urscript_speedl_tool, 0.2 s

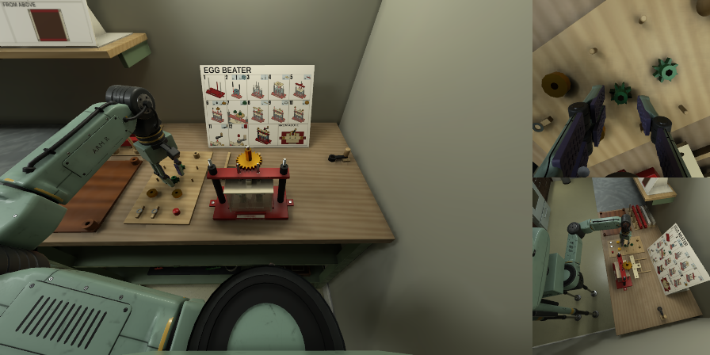R -307 433 398, 0 100 0, 52 0 85, 39. Base. Head 0 48. Camera 474, 0 74 67, 100 0 0

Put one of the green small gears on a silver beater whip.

speedl(in_tool([0.001, 0.001, 0.012, 0.00, 0.00, 0.00]), a=5)
rq_move(173)
set_base([0.000, 0.000, 0.00])
set_head([0.00, 0.00])
